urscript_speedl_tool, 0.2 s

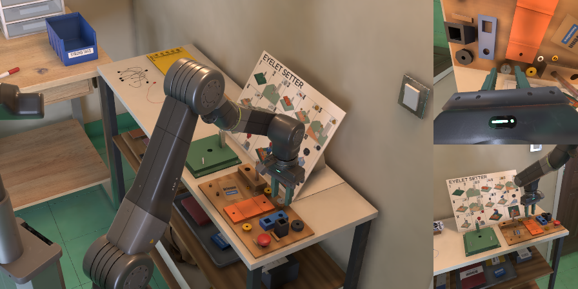R 187 1089 1231, 0 100 0, -69 0 72, 39. Base. Camera 1136, 0 59 81, 100 0 0

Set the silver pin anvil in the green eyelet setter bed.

speedl(in_tool([0.001, 0.001, 0.042, 0.00, 0.00, 0.00]), a=5)
rq_move(165)
set_base([0.000, 0.000, 0.00])
